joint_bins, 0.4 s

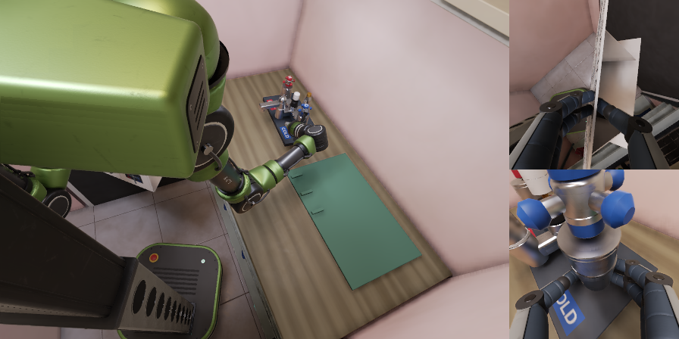R joints 46 14 81 60 -81 38, 595 -545 905, 75 -22 -62, -28 -96 0, 43, tips 0 -29 145, 12 33 147, -12 30 146. L joints -8 -4 142 -5 -103 160, 405 223 1033, -4 29 -96, 94 -32 -13, 0, tips 0 7 144, 12 -6 146, -12 -7 146. Torso joints 663. Base. Camera -175 -321 1671, 56 -4 -82, 5 -100 8

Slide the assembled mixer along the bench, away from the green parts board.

117 147 101 128 136 124 56 128 128 128 128 128 128 128 128 128 128 128 128 128 128 128 0 128 128 128 128 128 128 128 128 128 128 128 128 128
